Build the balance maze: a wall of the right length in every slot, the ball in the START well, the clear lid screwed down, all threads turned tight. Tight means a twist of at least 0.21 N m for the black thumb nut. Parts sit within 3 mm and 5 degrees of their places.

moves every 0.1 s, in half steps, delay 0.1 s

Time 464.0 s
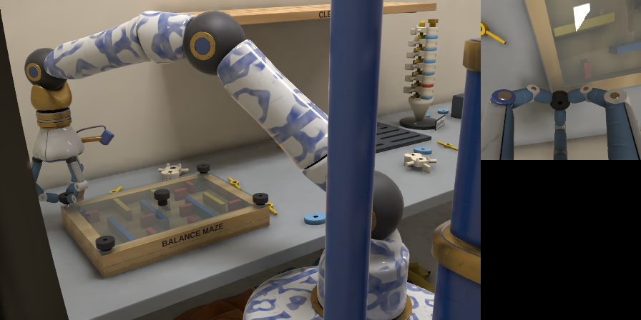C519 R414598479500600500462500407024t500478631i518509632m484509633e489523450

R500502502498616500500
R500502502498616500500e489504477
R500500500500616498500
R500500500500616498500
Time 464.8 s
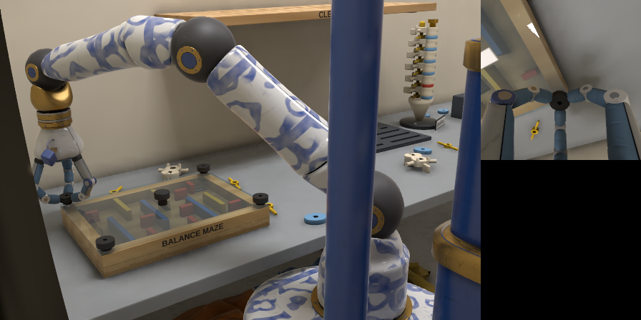C519 R414598480500600500424500565024t500478632i518508632m483508632e486525443

R500502498500616500500
R500502498500616500500e489506473
R500502498500616500500
R500502498500616498500
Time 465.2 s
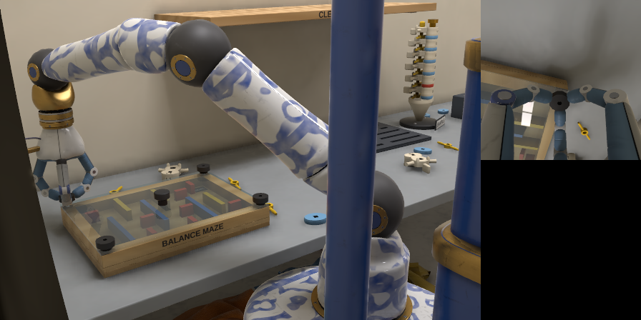C519 R414598480499600500491500600024t500478631i518509632m483509632e484526438

R500502498498616498500
R498502498500616500500
R498502498500616500500
R498502496500616500500
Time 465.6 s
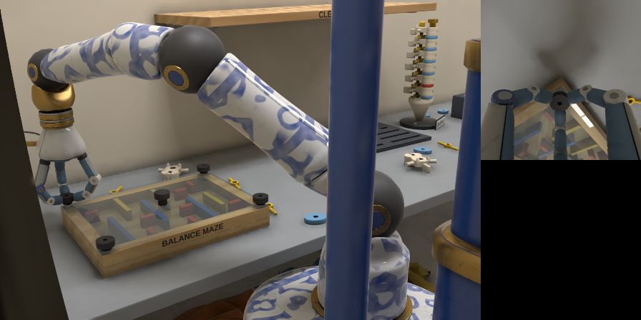C519 R415598480500600500572500570024t500478631i517509632m483509633e482527434

R498502498500616500500e485514476
R498502498500616500500i498498498m504496498
R498502498500600500500t500502499i498499499m503497499
R496502500500518500500t500501500i499499500m501499500
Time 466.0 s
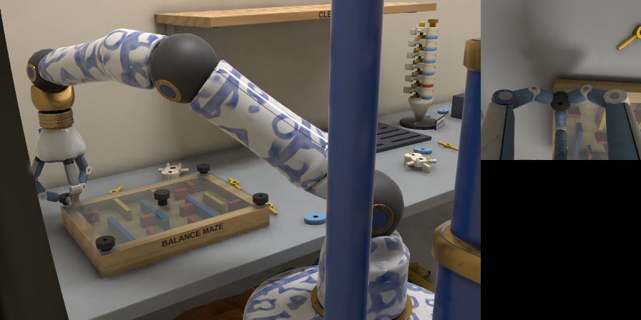C519 R415598479499600501600501493025t500479631i518509632m483509633e480530429

R496500502500430500500t500499500i500500501m499500500
R496500502500388500500t500498500i501499500m499501500
R498500500500380500500t500497500i502499500m499501500
R498500500500380500500t500497500i502500499m499501499
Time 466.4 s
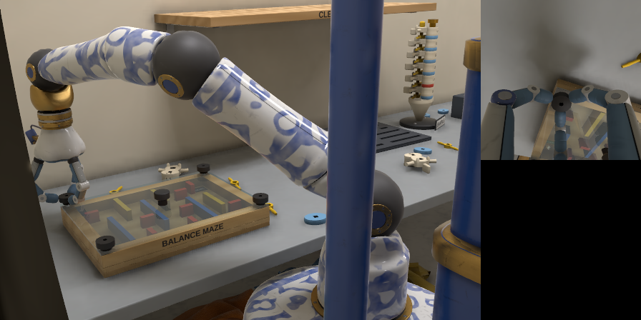C519 R414598479500600500582500558028t500477631i519510633m481510633e481528433

R500500502500380500500i502501499m498501499e508494515
R500500502500380500500
R500500500500382502500m499501500
R500498500500384502500m499502500
